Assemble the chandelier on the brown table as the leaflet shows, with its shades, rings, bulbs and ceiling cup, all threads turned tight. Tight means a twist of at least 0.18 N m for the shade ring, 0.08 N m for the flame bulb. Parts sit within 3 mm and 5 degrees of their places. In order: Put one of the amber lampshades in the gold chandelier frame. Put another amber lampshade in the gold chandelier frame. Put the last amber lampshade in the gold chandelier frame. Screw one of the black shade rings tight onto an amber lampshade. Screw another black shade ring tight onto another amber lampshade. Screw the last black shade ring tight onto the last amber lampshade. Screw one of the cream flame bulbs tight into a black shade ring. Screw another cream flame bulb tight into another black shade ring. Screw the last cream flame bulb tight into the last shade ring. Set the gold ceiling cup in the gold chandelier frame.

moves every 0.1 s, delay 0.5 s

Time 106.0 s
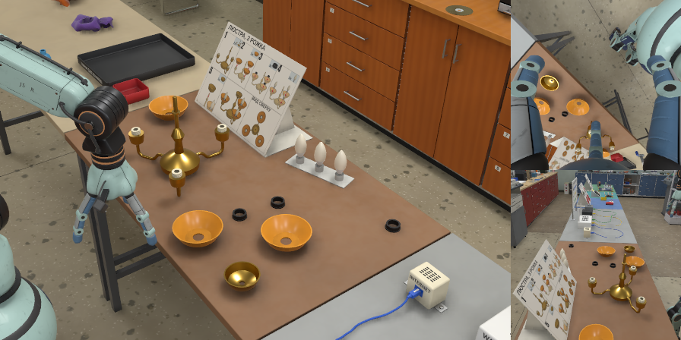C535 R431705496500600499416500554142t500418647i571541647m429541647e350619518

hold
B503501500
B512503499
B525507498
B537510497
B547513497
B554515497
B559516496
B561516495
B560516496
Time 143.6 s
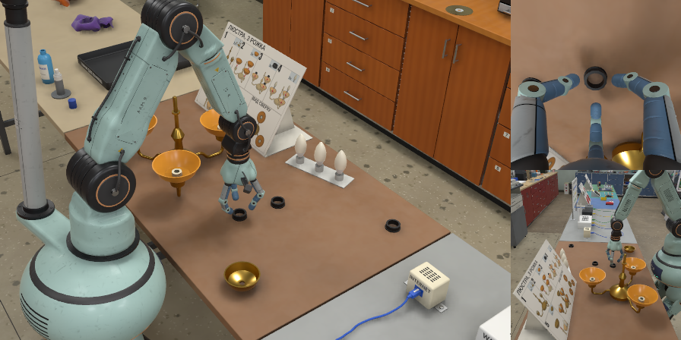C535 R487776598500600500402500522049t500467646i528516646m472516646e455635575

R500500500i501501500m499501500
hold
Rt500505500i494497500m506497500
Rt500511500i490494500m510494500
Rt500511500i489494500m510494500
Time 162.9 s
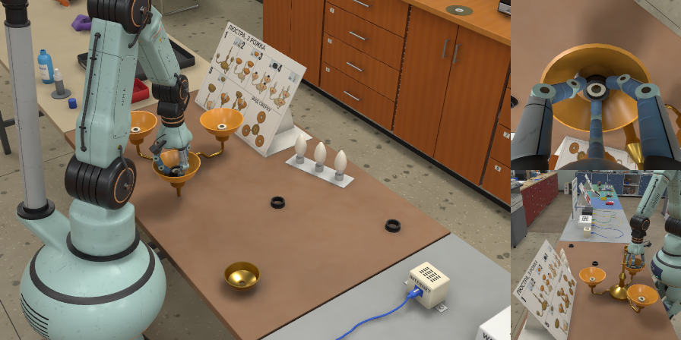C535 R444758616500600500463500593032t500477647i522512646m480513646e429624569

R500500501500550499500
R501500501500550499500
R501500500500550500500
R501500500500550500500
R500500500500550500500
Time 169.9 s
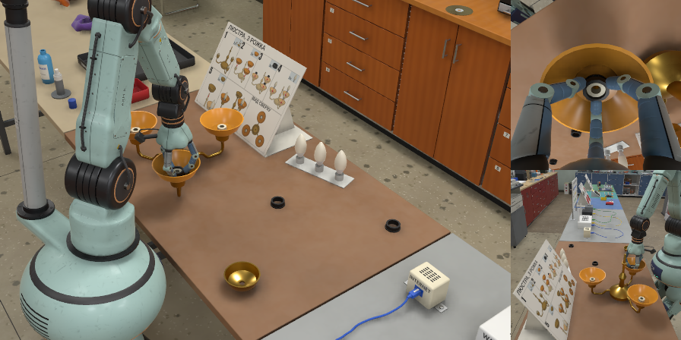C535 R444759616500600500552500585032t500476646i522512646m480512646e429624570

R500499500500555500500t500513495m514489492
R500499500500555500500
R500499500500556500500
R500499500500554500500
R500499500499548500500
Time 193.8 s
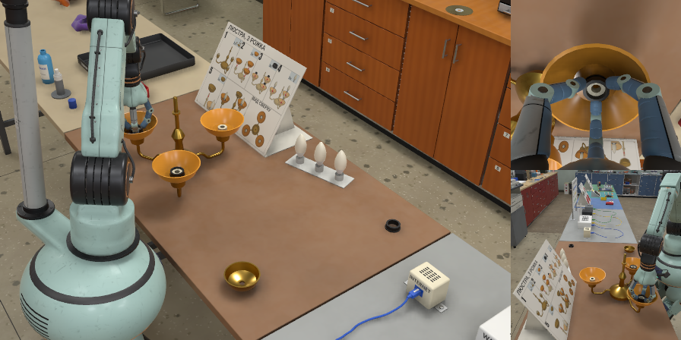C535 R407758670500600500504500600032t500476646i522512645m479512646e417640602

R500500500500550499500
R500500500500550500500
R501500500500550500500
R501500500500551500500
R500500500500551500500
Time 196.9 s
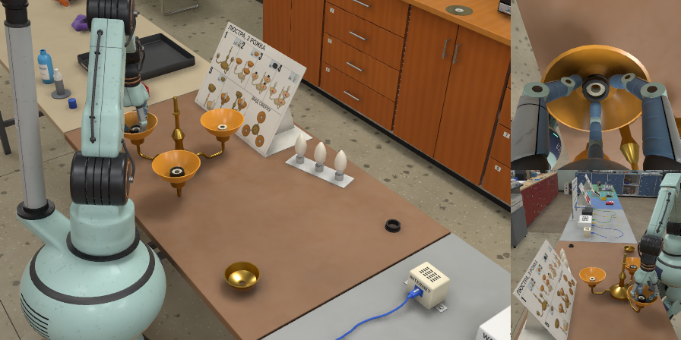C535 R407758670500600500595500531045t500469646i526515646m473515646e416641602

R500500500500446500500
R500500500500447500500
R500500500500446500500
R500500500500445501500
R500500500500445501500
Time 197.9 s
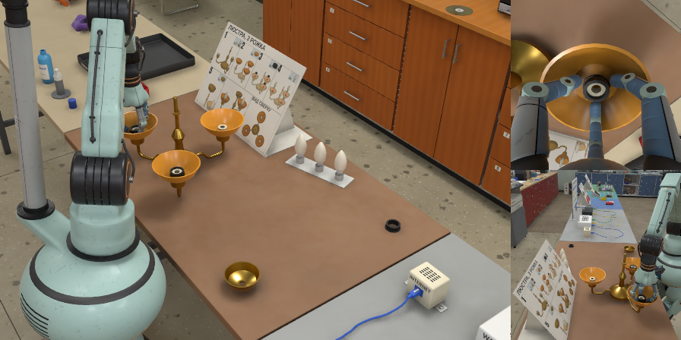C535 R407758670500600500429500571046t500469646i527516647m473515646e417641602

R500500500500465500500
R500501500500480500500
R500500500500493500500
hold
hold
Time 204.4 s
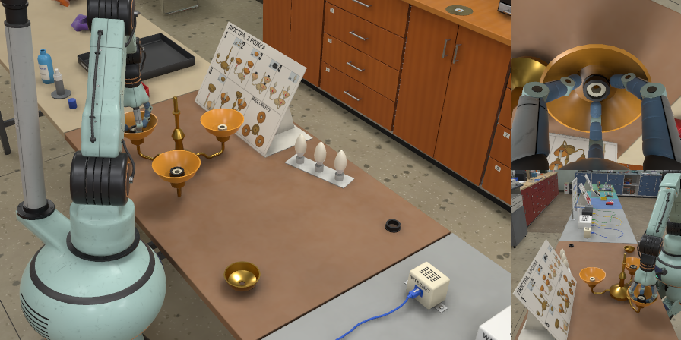C535 R407758670500600500445500584046t500469647i527516646m473515646e417641602

R500500500500455500500
R500500500500465500500
R500500500500480500500
hold
R500500500501499500500
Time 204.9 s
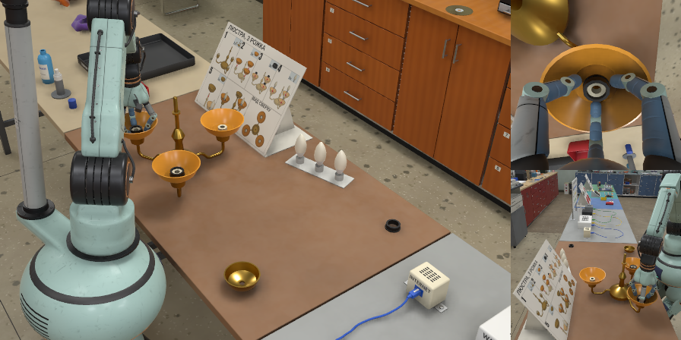C535 R407758670500600500401500487046t500469647i527516646m473515646e417641603

hold
hold
R500500500500502500500t500506500i495497500m505498500
R500500500500505500500t500512500i490494500m510494500
R500500500500507500500t500512500i490494500m510494500
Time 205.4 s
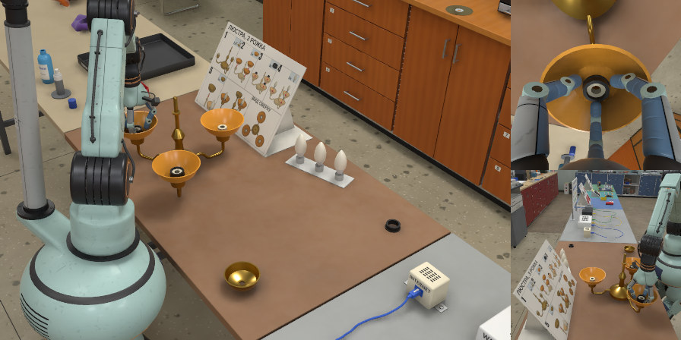C535 R407758670500600500411500455046t500469647i527516646m473515646e417641602

R500500500500509500500t500501499i498499499m502498499
R500500500499518500500t500505496i491495495m508495495
R500501500499529500500t500511494i485492491m515491491
R500500500500542500500t500513494i483491491m517490491
R500499500500551500500t500512495m515490492
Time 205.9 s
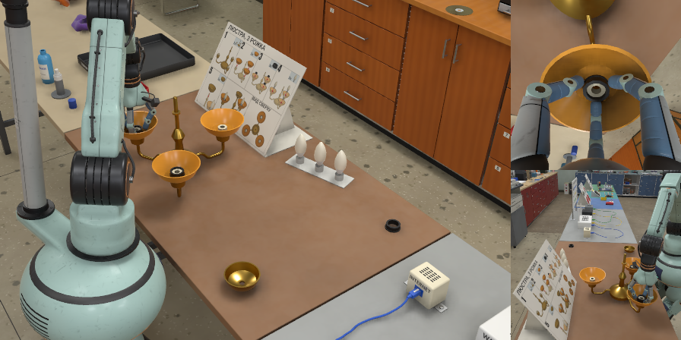C535 R407758670500600501409501459034t500476647i522513647m478513647e417641602

R500499500500554500500i484492492
R500499500500555500500
R500499500500555500500
R500499500500556500500
R500499500500556500500
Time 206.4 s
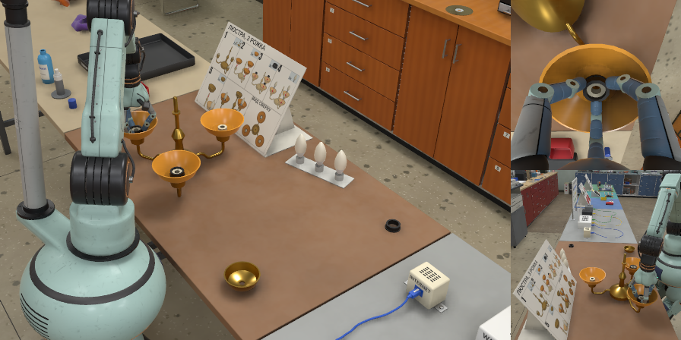C535 R407759670500600500401500511032t500476646i521511646m479513646e417641603

R500499500500555500500
R500499500500555500500
R500499500500556500500
R501499500500555500500i483493492
R501499500500555500500
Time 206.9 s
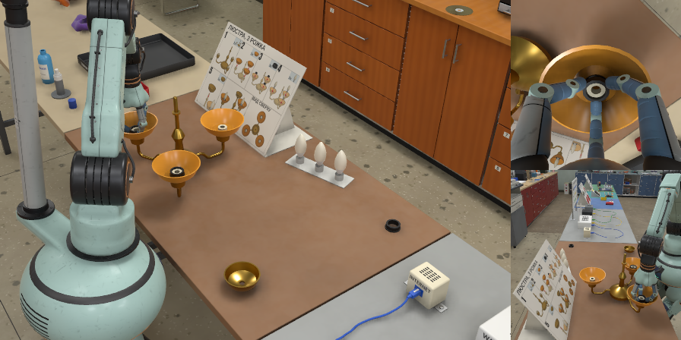C535 R407759670500600500469500595032t500476646i521511646m479513646e417641602

R500499500500556500500
R500499500500554500500
R500499499499555500500
R501499499499556500500
R501499500500554499500
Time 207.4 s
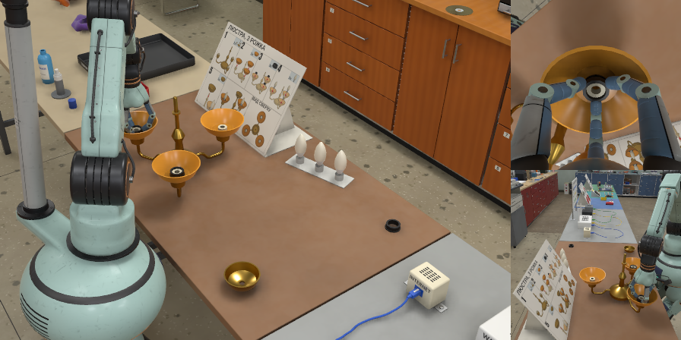C535 R407759670500600500559500581032t500476646i521512646m479512646e417641602

R500499500500554499500
R500499499500549500500
R500499499500542500500
R500499499500537500500i483494493m514489493
R500499500500531500500
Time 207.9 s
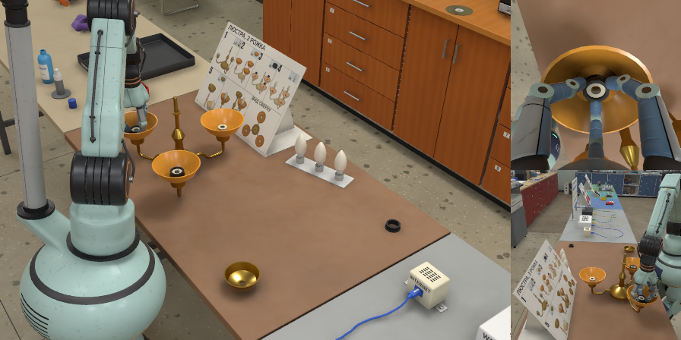C535 R407759670500600500600500491032t500476646i521512646m479512646e417641603

R501499500500526500500i480497492m510486493
R501500499499521500500i478500492m508485494
R501500499499513500500
Ri476502492m506484494
R500499498
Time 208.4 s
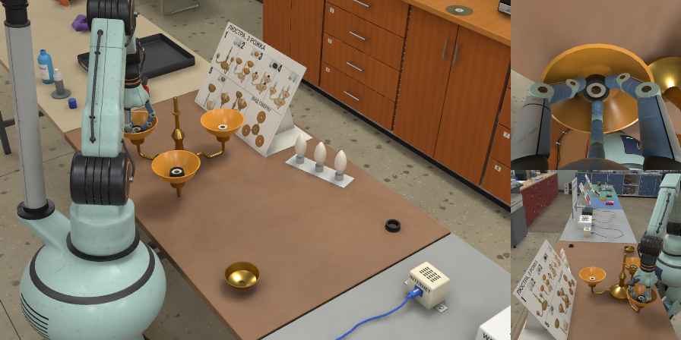C535 R407759670500600500562501422032t500476646i524509646m482515645e417641602

Ri475503491m506482494
hold
Rt501512495i475504491m505481494
hold
Rt501511496i477500492m507485494
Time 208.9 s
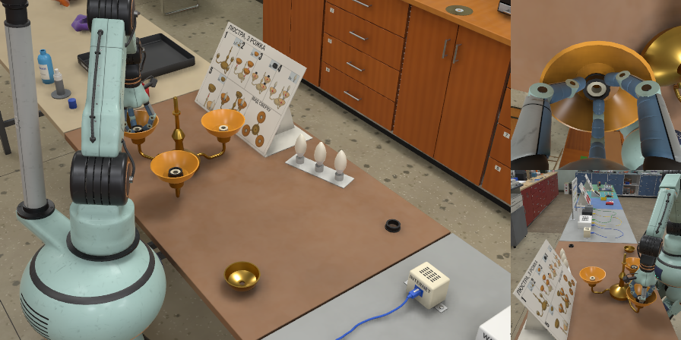C535 R407759670500600500542500409033t500476646i525507646m483515645e417641603

Rt500505498i491499497m504494498
Rt500499500i501500500m500501500
Rt500498500i502502500m498501500
Rt500496500i503503500m495502500
Rt500494500i503506500m491502500
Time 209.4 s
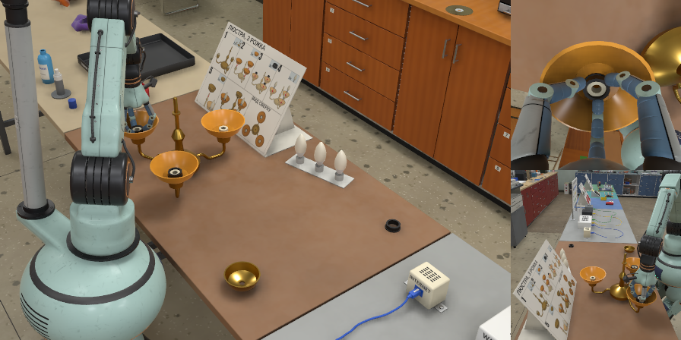C535 R407759670500600500542500409033t500475646i526507646m483514646e417641603

Rt500494500i501507500m492501501
Rt500497500i499506500m493501501
Rm494501501
Rm493501501
Rm493501501
hold
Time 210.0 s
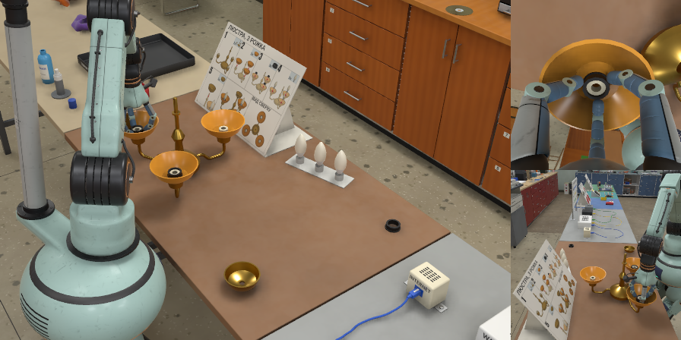C535 R407759670500600500541500409044t500469646i530511646m478516645e417641602

Rm494502501
Rt500497500i503502500m491503501
R499495500500499499500t500496500i504503500m490504501
R500487500500497499500t500497500i505503500m490504501
R501476500501493500500m492504501
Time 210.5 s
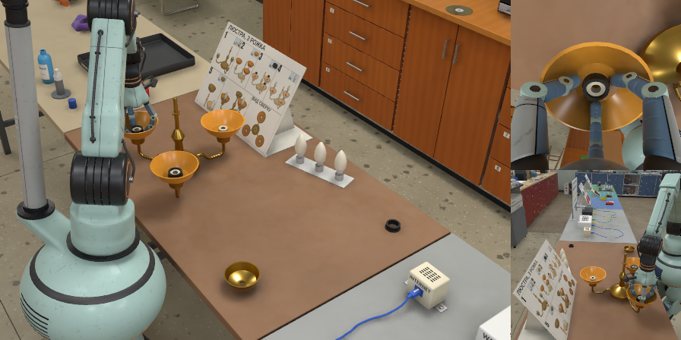C535 R407759670500600500541500409048t500467646i528516646m473516646e417641603

R504465501501489501500i501501500m499501500
R517464505500485500500m504499499
R534471510500481500500i499500500m505498499
R546481514500479500500
R551490515500478500500m502499500
R551497515500477500500
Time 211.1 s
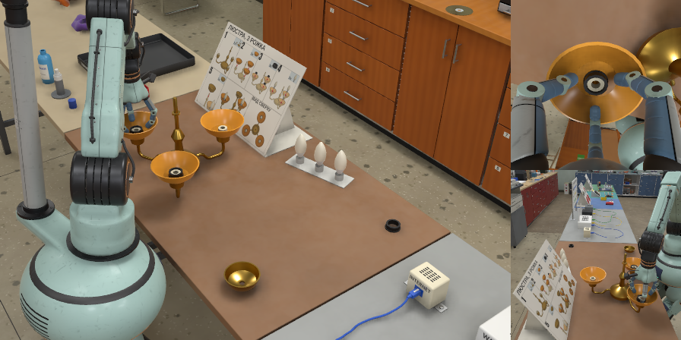C535 R407751670500600500548500412061t500464646i532519646m463520647e417637598

R552501515500477500500
R553503512500477499500
R553504510500477499500
R553504506501477499500
R554505501501477500500
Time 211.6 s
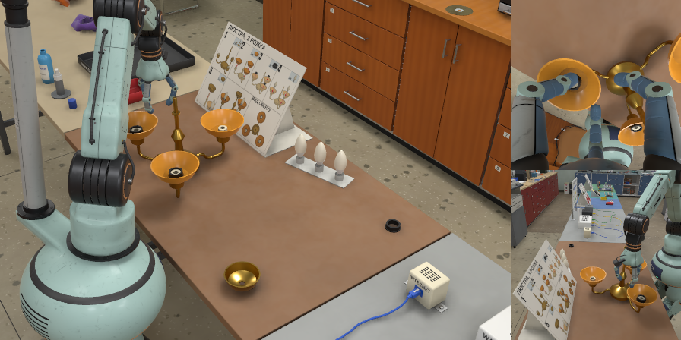C535 R429739676499600500577501436057t500464646i532519646m468518646e426638598

R554505494500477500500
R553505489500477499500
R551505484501477499500
R548504480501477499500
R546504475500477500500
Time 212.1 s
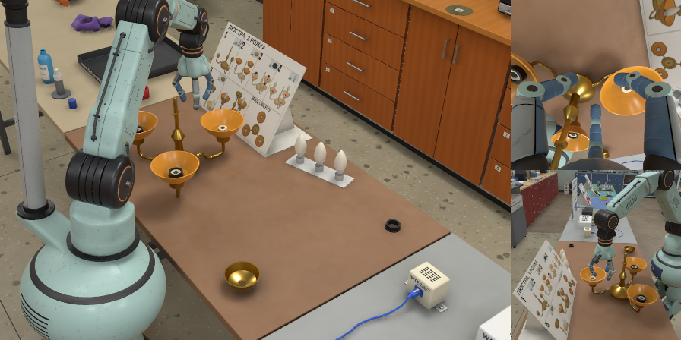C535 R458741681500600500597500474057t500464646i532519646m468518646e438646603

R545505471500477500500
R544505468500477499500
R542505466500477499500
R541505465500477499500
R541505465500477500500
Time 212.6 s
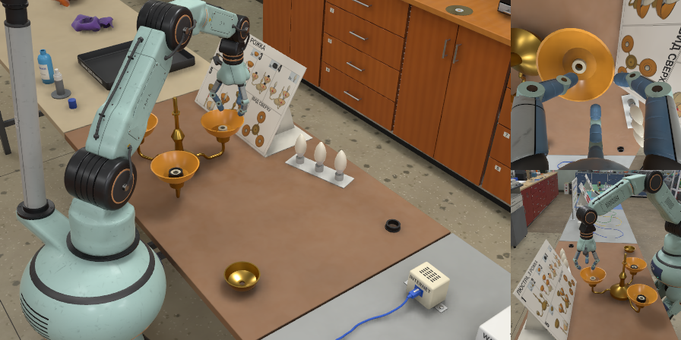C535 R486744673500600500598500518057t500464646i532519646m468518646e450649600

R541504465500477500500
R541504466500477499500
R541505465500477499500
R540505465500477499500
R541505465500477499500
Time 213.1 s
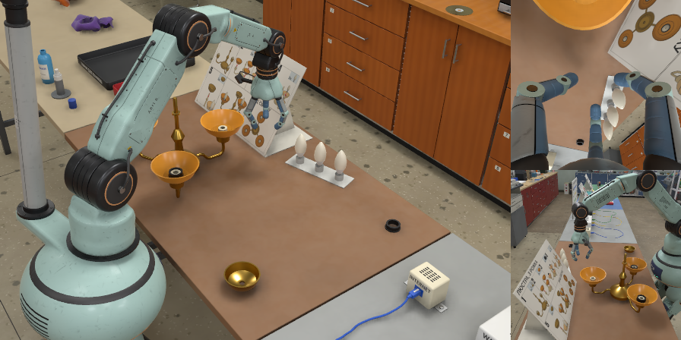C535 R510746654500600500582500558057t500464646i532519646m468518646e460649592

R542504465499477500500
R542505465499477500500
R542505465500477499500
R541505465500477499500
R540505466500477499500
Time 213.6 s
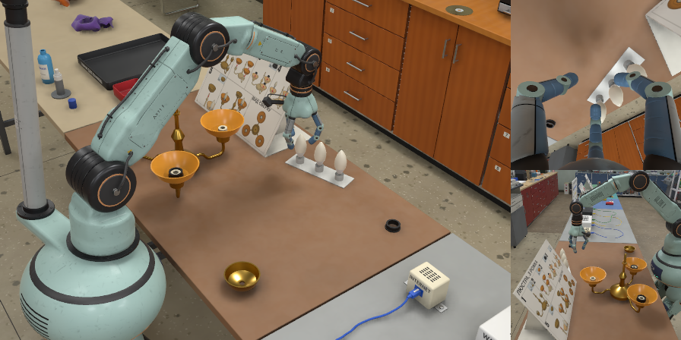C535 R532749635500600501550499587057t500464646i532519646m468518646e470652585

R541505466500477499500
R542505466500477499500
R541508466500477499500
R541511466500477499500
R540515467500478498500
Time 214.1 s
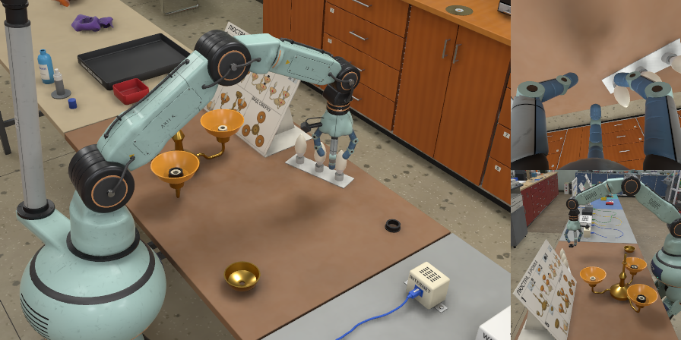C535 R555752616499600500508500600057t500464646i532519646m468518646e483662577

R538521468501479495500
R531527473501481494500
R523531480500484494500
R513527490500490495500
R506520496500494497500
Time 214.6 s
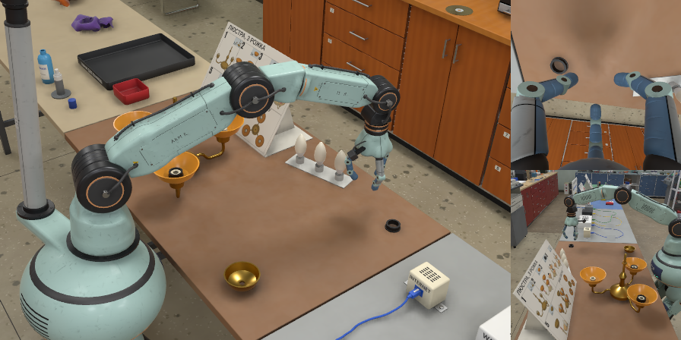C535 R577756597500600500466500594057t500464646i532519646m468518646e497681568

R502512499
R501505500500499499500
hold
hold
hold
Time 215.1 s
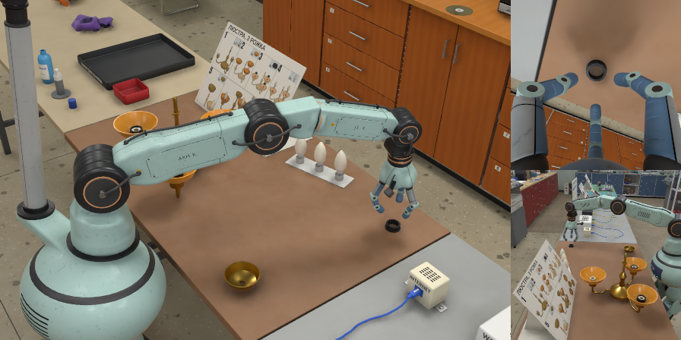C535 R590770586507600502441503580057t500464646i532519646m468518646e502694563

hold
R499505500499498501500m501500500
R498510500499497501500t500504499i495497499m506497499
R498516500500497500500t500503500i497498500m503499500
R499517499500496500500t500504499i495497499m506497499
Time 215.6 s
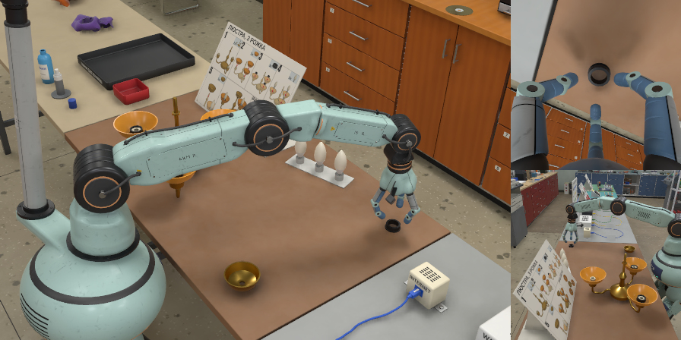C535 R590772586508600502439503579057t500464646i532519646m468518646e502694563

R499515499500496500500t500501501i500499501m500500501
R500511500500497500500t500504500i495497499m506496499
R500505500t500499501i501500501m498501501
Rt500499500
hold
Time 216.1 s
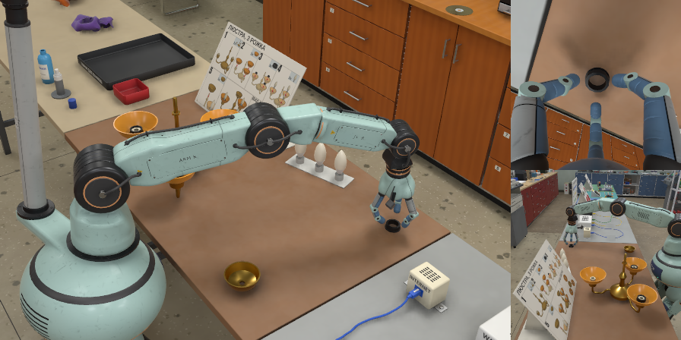C535 R589778586507600502435503576049t500467646i528517646m472516646e502696564

hold
R498500500499500501500t500504500i497499500m503498500
R496501500499500502500t500504499i495497498m506497498
R493501499499500503500t500503500i497499500m503498500
R491500498499500504500t500504499i494497498m506497498
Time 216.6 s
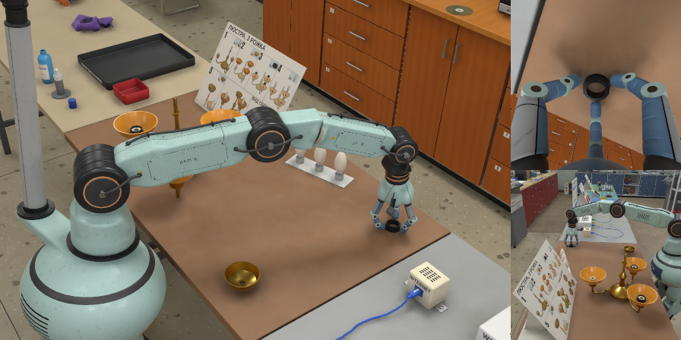C535 R589781586507600502433503574049t500467646i528516647m472516647e503698564

R490500497499500504500t500499501i501501501m500500501
R490501497499500503500t500504499i494497498m506496498
R492500498500500502500t500509497i490494496m511493496
R494499499t500508497i491494496m510494496
R497500499t500505499i496497499m505497498
Rt500503500i498499500m503498499
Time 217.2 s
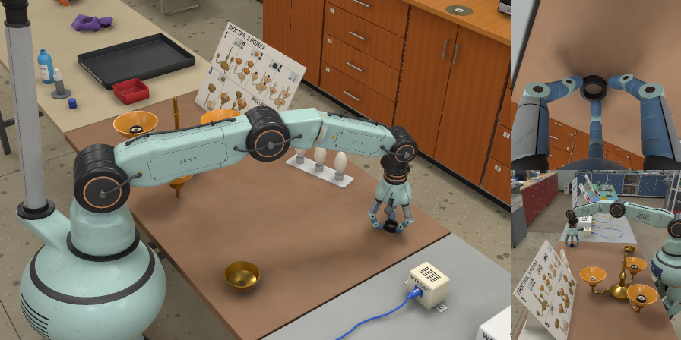C535 R586781585502600500433501574038t500472646i523513645m477514646e503697564

Rt500502500i499500500m501499500
Rt500501500i499500500m500499500
Rt500502499i498499499m502498499
Rt500507497i493495497m508495496
Rt500512495i487492494m514491493
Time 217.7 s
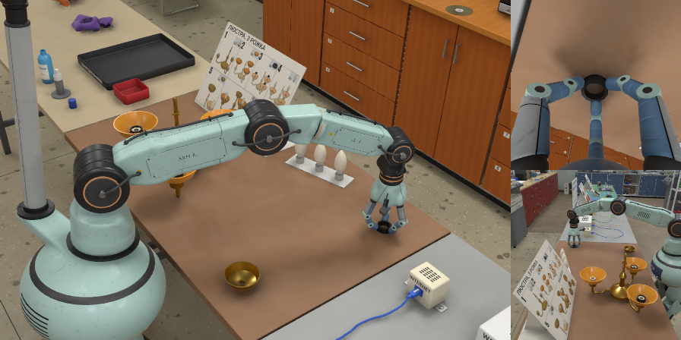C535 R583781584500600500433500574034t500473646i521512645m479512645e502693564

Rt500513495i485491493m516490493
hold
hold
R499493500
R497485502500499500500
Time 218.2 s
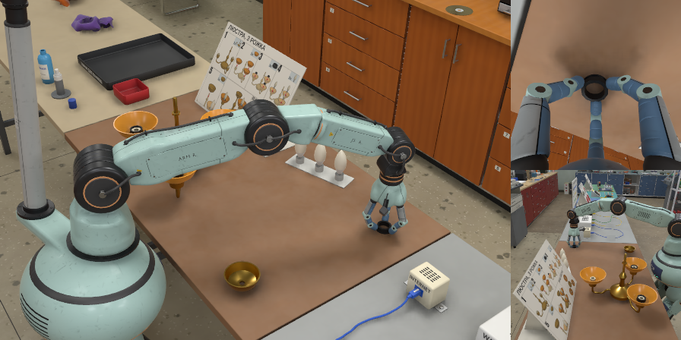C535 R583781584500600500433500574033t500474646i520512645m479512645e502693564

R488479510500496500500
R477477519500493500500
R468477526500489500500
R463480529499485501500
R460482532499482501500
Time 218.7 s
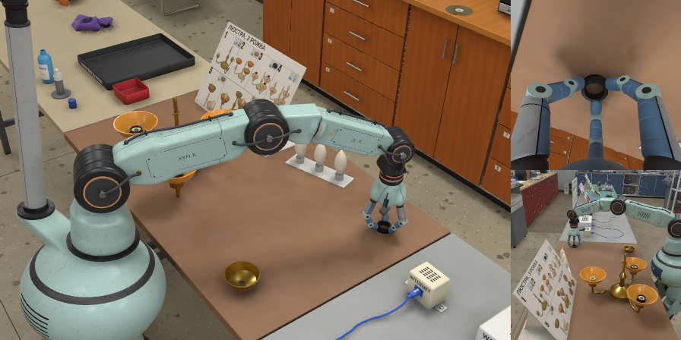C535 R583779584500600500433500574032t500474646i520512645m480512646e501691564

R460484532500482500500
R459485533500482500500
R459486532500482501500
R460486532500482501500
R460486533500481501500
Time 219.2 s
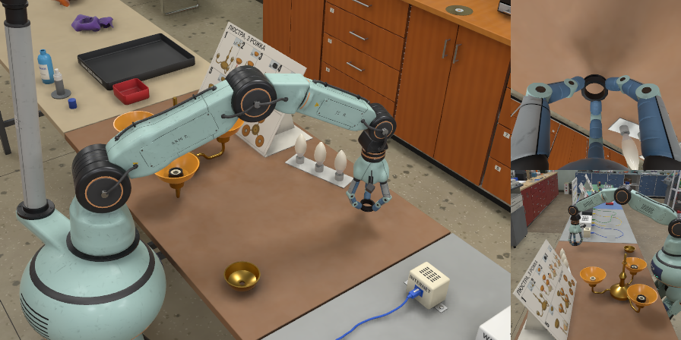C535 R568768597500600500419500559032t500474646i520512645m480512646e490669571

R460486533500481501500
R459486533500482501500
R460487532500482501500
R459487533500482501500
R460487533500482501500
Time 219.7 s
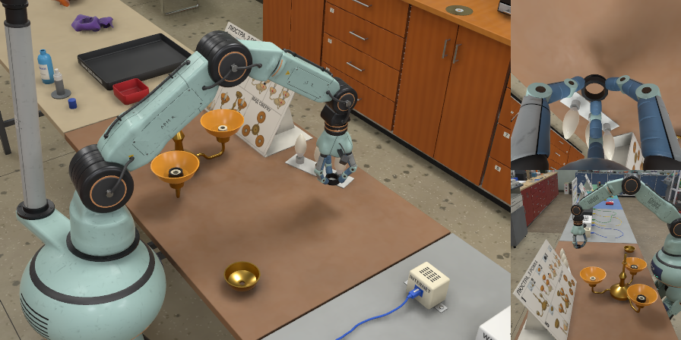C535 R545760615501600500404501528032t500474646i520512645m480512646e476654579

R460486533500482501500
R461486532501482500500
R461486532501482500500
R460486533500482501500
R460487533500482501500
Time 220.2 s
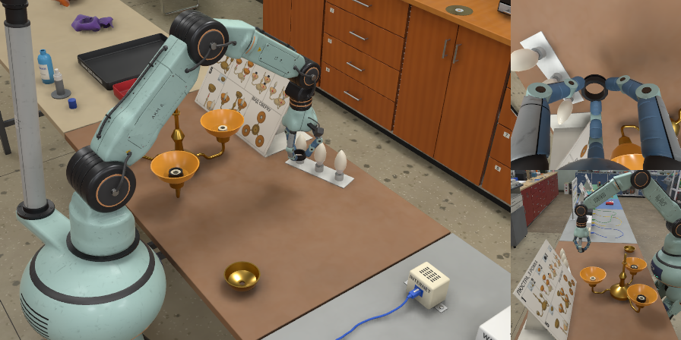C535 R523752633500600500400500493032t500474646i520512645m480512646e463646585

R460487533500481501500
R460488533500481501500
R459489533500482501500
R460491532501482500500
R464496530501483500500
